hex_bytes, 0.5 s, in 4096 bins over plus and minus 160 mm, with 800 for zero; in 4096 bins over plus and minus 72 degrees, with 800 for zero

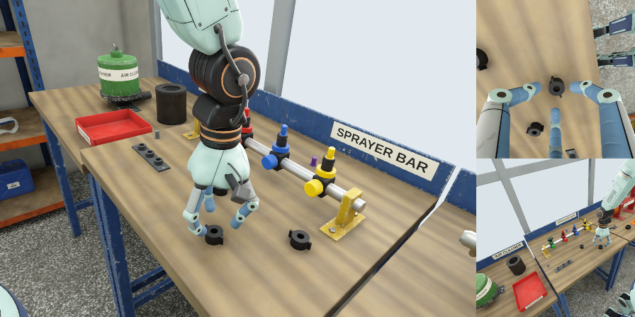R -12 347 391, 0 100 0, -99 0 15, 52, tips 0 -33 146, 29 17 146, -30 17 146. Base. Camera 395, 4 50 87, 100 -8 0

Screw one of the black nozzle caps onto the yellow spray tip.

8157FF95D8097FF888C7F8008557E678B7BB7E187A7C17E1800800800
